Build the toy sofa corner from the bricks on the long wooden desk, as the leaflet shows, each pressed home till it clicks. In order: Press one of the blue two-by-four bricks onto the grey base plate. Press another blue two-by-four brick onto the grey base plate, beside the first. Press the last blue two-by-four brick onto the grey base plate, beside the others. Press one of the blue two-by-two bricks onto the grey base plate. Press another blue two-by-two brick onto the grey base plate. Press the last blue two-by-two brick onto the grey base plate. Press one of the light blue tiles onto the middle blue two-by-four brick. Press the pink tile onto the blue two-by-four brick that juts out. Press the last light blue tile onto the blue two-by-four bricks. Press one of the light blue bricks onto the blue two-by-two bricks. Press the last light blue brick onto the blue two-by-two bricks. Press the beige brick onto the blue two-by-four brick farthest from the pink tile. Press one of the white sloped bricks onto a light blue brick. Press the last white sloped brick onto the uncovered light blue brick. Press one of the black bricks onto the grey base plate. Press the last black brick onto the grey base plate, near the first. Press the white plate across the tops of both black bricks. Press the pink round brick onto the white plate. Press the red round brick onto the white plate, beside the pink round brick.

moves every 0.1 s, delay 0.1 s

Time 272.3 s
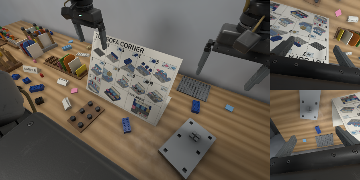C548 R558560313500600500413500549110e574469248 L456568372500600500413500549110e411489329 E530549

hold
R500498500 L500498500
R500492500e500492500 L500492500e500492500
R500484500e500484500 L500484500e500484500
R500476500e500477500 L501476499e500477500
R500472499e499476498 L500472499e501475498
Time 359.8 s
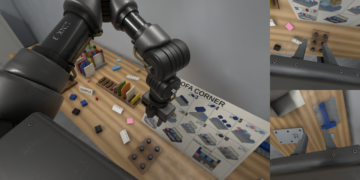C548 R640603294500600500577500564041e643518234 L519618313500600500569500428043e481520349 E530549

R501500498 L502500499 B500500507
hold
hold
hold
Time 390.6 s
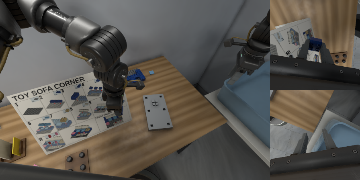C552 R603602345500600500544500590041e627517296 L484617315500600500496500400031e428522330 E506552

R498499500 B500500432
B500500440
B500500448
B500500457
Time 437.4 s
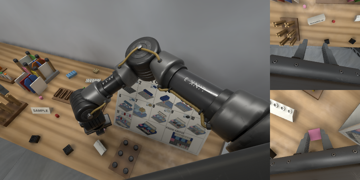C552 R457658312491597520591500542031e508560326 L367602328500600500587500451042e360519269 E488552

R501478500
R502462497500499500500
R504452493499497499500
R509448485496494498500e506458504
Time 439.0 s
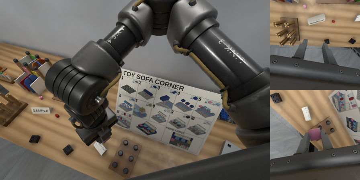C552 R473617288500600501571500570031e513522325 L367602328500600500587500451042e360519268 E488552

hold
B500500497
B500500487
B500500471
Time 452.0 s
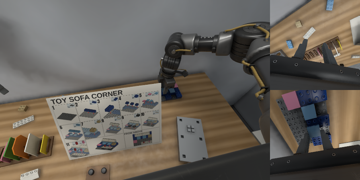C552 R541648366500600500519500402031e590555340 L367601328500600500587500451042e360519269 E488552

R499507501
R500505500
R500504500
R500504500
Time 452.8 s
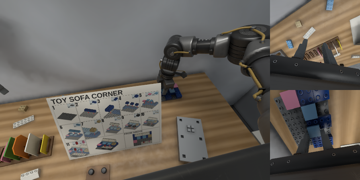C552 R541651367501600500520500402031e589557341 L367601328500600500587500451042e360519269 E488552

R500509500
R500506500
hold
hold
R500502500
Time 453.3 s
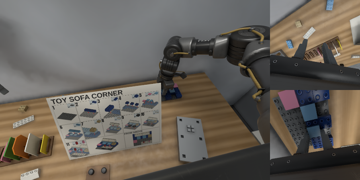C552 R541652367501600500520500402031e588558341 L367601328500600500587500451042e360519269 E488552

R500500500500500501511
hold
hold
R500499499
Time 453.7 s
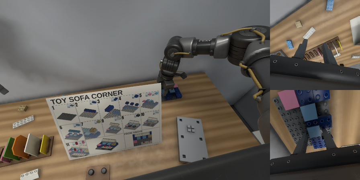C552 R540652366500600500520500402042e589558340 L367601328500600500587500451042e360519268 E488552

R500497499 L499501499
R500489500 L493506498500499500500
R502478499 L484512495500497500506
R508465493500498500500e512471498 L472521491500495500500e494506496
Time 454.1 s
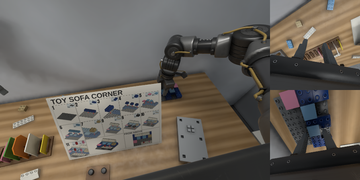C552 R540650366500600500520501402042e589557340 L365603327500600500588500452042e359519268 E488552

R515457485500496499500e518456494 L463528487500493500500e487517488
R521454479500494500500e526452489 L459531485500492500500
R526455474499494500500e531458484 L457533484500492500500
R529456473499493500500e532459480 L456533486500492501500
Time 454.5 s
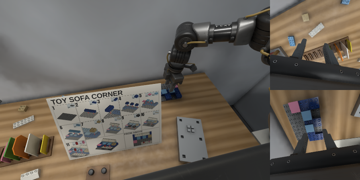C552 R547633360500600501526501403042e597542338 L351614323501600500592499461048e355526265 E488552

R530458473499493500500e532463477 L458533486500492501500
R530457472499492500500e532464474 L458534486500492501500e493527495
R529458471499493499500e530467472 L458534486501492500500e494529497
R526461473499493499500e528472472 L458535487501492500500e497531501
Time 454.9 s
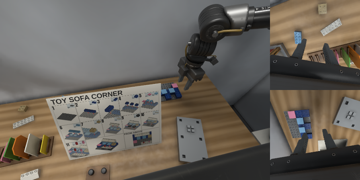C552 R559616349499600501535501406042e610527329 L333628317500600499596500471048e352535262 E488552

R524466477499494500500e525475472 L460537487500493500500e500532506
R519474483499495500500e518478476 L466537489500494501500e504533510
R514482488499497500500e511485483 L474535492500495501500e506532511
R507491494 L484529496e506527510
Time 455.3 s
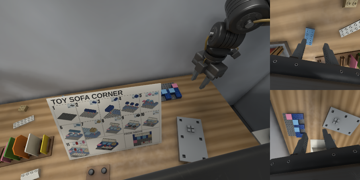C552 R567603341500600500542501409042e620517318 L318642312500600500598499481048e352548265 E488552

R502497498 L492521498
L497512500
hold
hold
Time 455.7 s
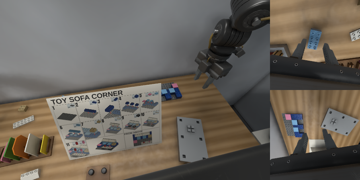C552 R569602340500600500543500410042e622515315 L315650311500600500598500482048e354556268 E488552

L500499500500499500500
hold
hold
hold
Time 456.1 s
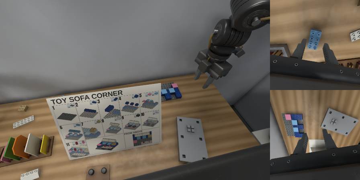C552 R568602340500600500543500410042e622515316 L315650311500600500599500483048e354557268 E488552

L499508500
L497516501500501500500
L498519501
L499515501500500500460
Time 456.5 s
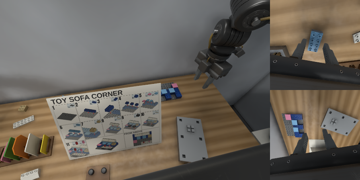C552 R568602340500600500543500410042e622515316 L314654311500600500598500482048e356559270 E488552

L500509500500500500460
L500503499500500500460
L500500500501500501469
L500498500
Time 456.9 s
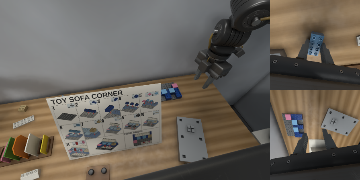C552 R568602340500600500543500410042e622515316 L314657311500600499598500482031e357563272 E488552

L500488500500500500500
L503476500500501499500
L515462498500506500500
L530453495500512500500
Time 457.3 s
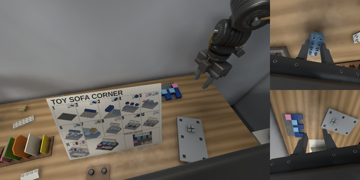C552 R569602340500600500543500410042e622515315 L315651311500600500598500482031e355559269 E488552

L543450494500518500500
L550453492499521499500
L554458493499523499500
L556459493499524499500e496473482
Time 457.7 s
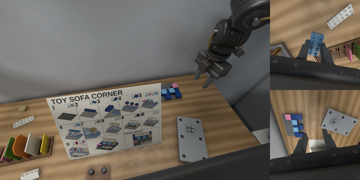C552 R568602340500600500543500410042e622515316 L332632309499600500591501458031e348544255 E488552

L556462493499523499500e499471487
L557461492499523499500e502470493
L558461491499524499500e505470498
L558461492499524500500e508467502
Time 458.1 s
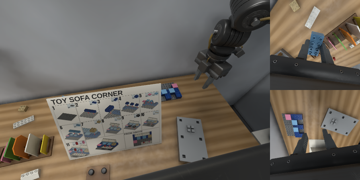C552 R568602340500600500543500410042e622515316 L354617306499600500572501431031e347533248 E488552

L557463492499524500500e511467506
L558464493499524499500e514463508
L559467492499525499500e517463511
L561470491499525499500e519466515
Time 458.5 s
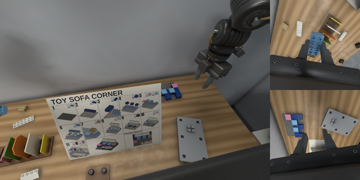C552 R568602340500600500543500410042e622515316 L377601303499600501546501411031e351520250 E488552

L563476491499526499500e521471520
L565481492499527499500e524473525
L566487492499527499500e528476530
L567492491499527499500e533478534
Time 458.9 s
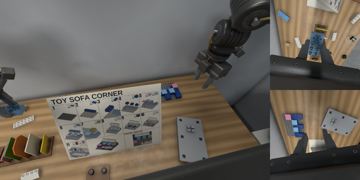C552 R568602340500600500543500410042e622515316 L402593300499600501511501401031e359507257 E488552

L568499490499528499500e538481539
L567504490499528499500e543485542
L567508491499528499500e549489545
L568510492500528499500e556492546
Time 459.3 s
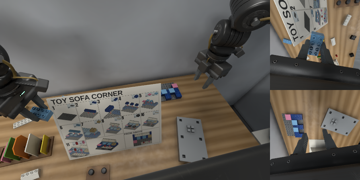C552 R568602340500600500543500410042e622515316 L428592297499600500473500404031e373499272 E488552

L567512491500528499500e561496544
L568512490499528499500
L568512490499528499500
L567512491500527499500
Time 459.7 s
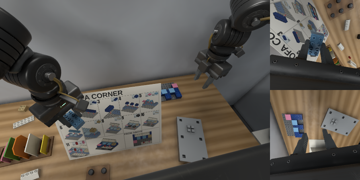C552 R568602340500600500543500410042e622515316 L455596294499600500439500421031e397497290 E488552

L560511492500525500500e566505524
L552510493500522500500e558504516
L539507494500516499500e542504509
L526505495500511499500
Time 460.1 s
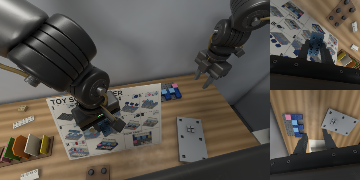C552 R568602340500600500543500410042e621515316 L477601291499600500416499445031e423499300 E488552

L512502497
L504501499
hold
hold
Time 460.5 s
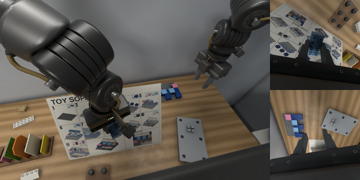C552 R568602340500600500543500410042e622515316 L482602290500600500413500451031e431500302 E488552

hold
B496500500
B484500500
B467500499
R501498495501499500500 B453500499
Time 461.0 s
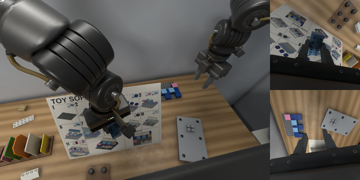C552 R569602339500600499543499410042e622515314 L483602289500600500413500451031e431500300 E488552

R502496492 B449500499
R501497495501500500500 B452500499
B462500499
B479500499
